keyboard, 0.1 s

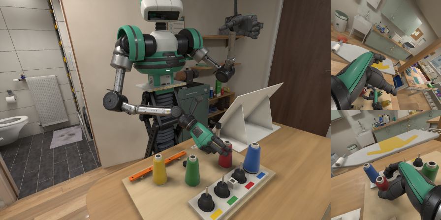R 210 359 520, 79 62 3, 4 -1 -100, 55, tips 15 11 125, 24 82 125, 7 82 125, -10 41 66, -22 39 60. L 262 -67 629, -69 29 -66, -70 -4 71, 96, tips 15 12 123, 21 -106 124, 4 -106 125, -13 -107 122, -28 -104 102. Base. Camera 464, -2 36 93, 100 5 0

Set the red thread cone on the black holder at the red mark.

R> d1 f1
